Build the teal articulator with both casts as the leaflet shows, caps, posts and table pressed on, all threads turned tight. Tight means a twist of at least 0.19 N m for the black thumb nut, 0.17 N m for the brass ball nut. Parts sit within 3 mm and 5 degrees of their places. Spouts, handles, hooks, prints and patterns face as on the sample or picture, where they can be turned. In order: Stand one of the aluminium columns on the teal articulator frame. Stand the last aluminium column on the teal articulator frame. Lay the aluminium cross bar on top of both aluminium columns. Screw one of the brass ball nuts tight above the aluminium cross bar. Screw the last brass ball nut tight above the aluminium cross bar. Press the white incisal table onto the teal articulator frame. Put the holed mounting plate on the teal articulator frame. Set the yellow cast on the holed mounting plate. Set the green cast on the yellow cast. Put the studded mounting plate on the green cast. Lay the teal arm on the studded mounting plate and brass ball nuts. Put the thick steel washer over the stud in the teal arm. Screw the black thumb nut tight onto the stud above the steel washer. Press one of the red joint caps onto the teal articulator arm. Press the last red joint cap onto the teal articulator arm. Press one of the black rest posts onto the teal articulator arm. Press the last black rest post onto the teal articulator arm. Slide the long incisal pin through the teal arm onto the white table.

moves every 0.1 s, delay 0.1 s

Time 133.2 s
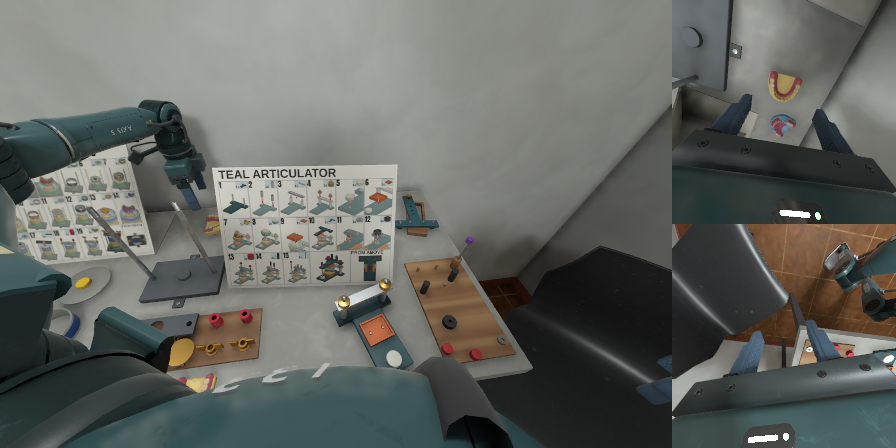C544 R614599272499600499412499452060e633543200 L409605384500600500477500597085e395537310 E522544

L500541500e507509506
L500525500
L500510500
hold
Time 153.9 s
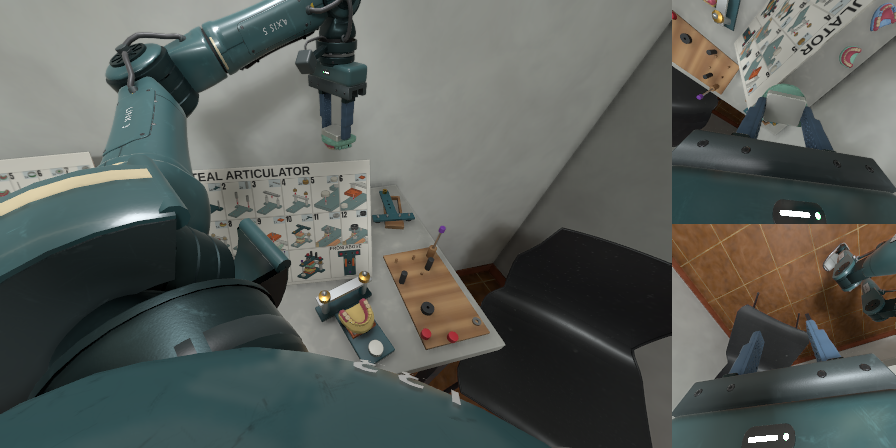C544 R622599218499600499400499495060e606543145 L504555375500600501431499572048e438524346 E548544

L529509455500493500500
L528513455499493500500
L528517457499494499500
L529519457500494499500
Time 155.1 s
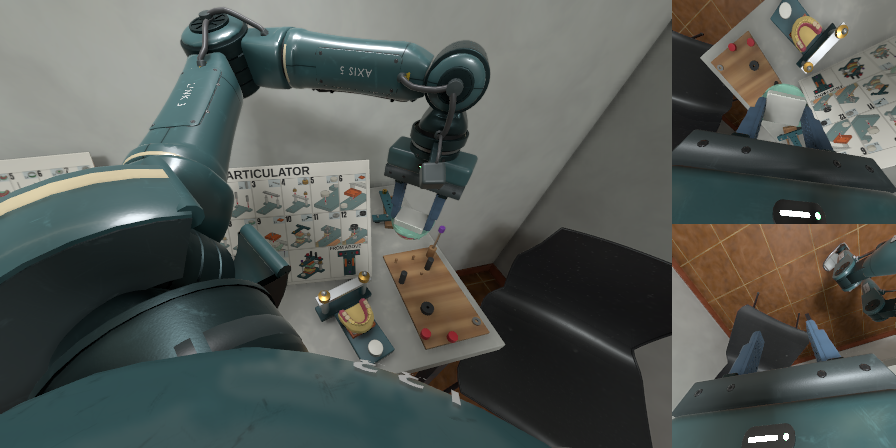C544 R622599218499600499400499495060e606543145 L535571327500600501415499553048e463517350 E548544

hold
hold
B500500502
B499499508
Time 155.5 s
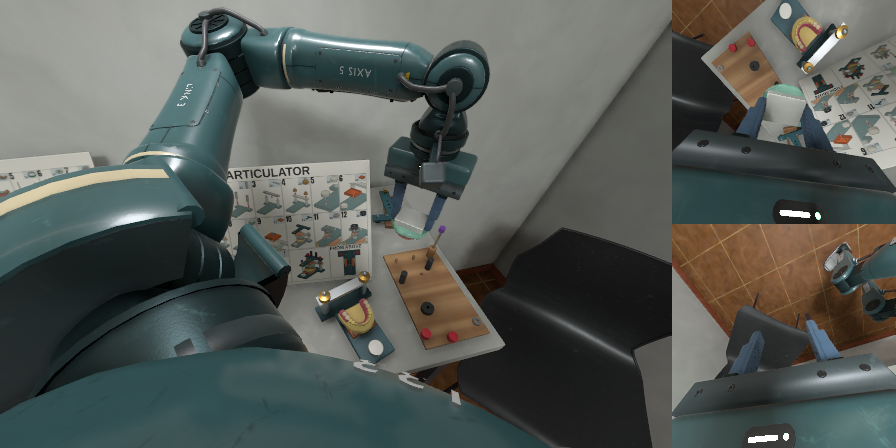C544 R622599218499600499400499495060e606543145 L535571327500600501415499553048e463517350 E548544

B498497518
B497496528
B497495537
B496493545
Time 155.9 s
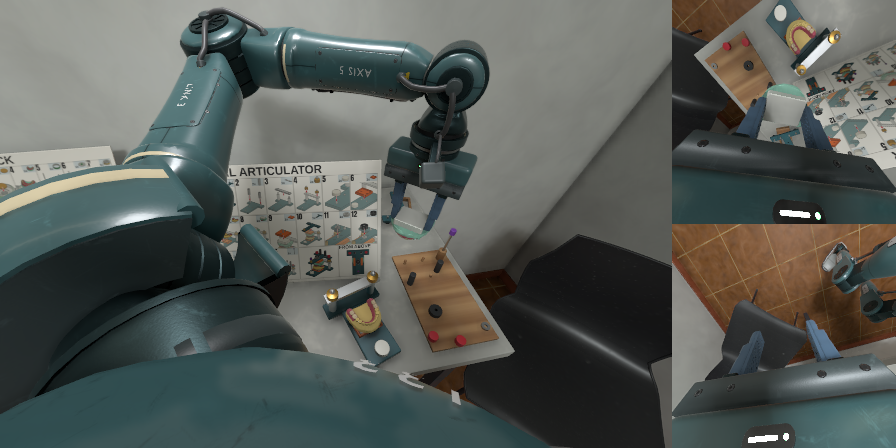C544 R622599218499600499400499495060e605543144 L535571327500600501415499553048e465517351 E548544

B496492553
B495491561
B494490568
B493489572
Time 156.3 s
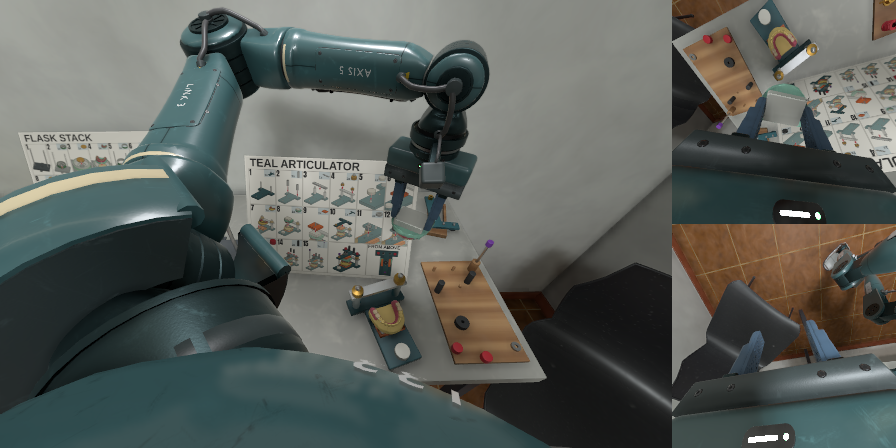C544 R622599218499600499400499495060e604543143 L535571327500600501415499553048e466517351 E548544

B493489577
B494488580
B494488583
B493487585
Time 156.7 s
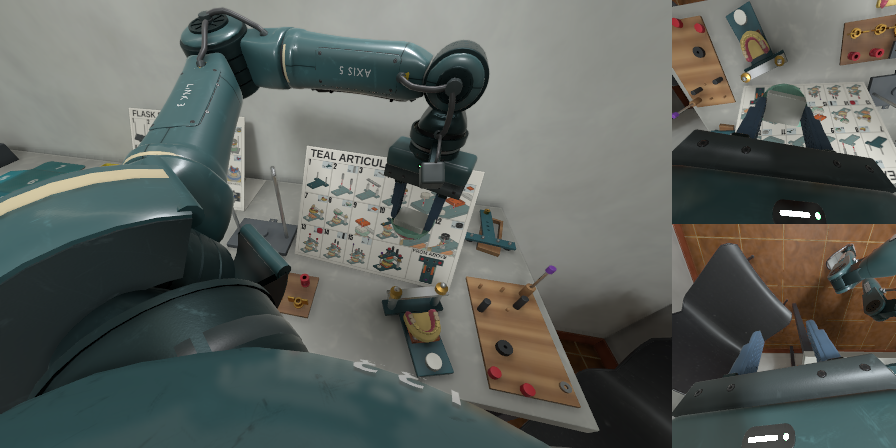C544 R622599218499600499400499495060e604543142 L535571327500600501415499553048e467517351 E548544

B493488584
L500499500 B493488583
B493488582
B493488579
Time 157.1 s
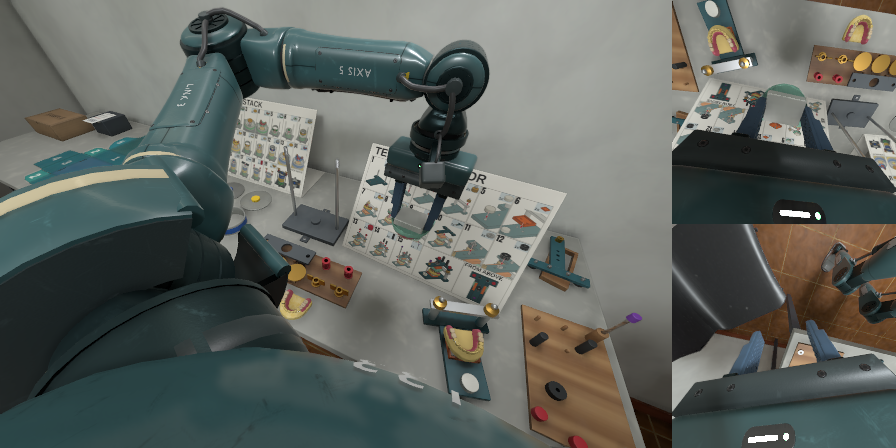C544 R622599218499600499400499495060e604543142 L535571327500600501415499553048e467517351 E548544

B494489574
B494490568
B495491562
B495492556
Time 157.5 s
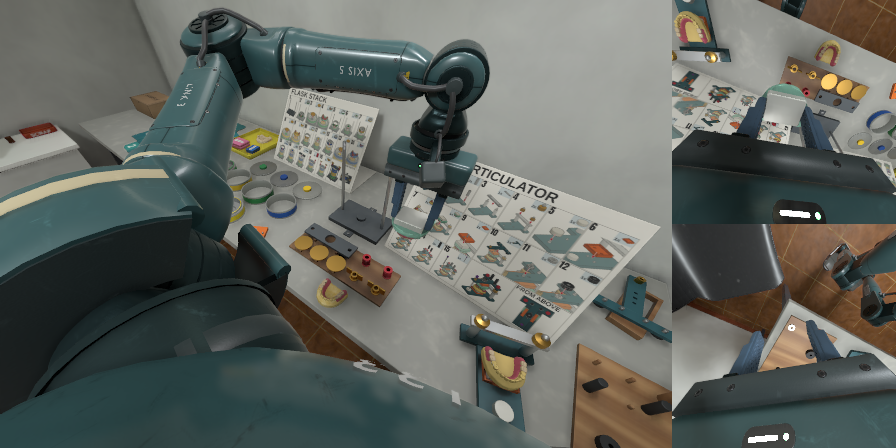C544 R622599218499600499400499495060e604543143 L535571327500600501415499553048e466517351 E548544

B496493548
B496494539
B497496530
B498497521
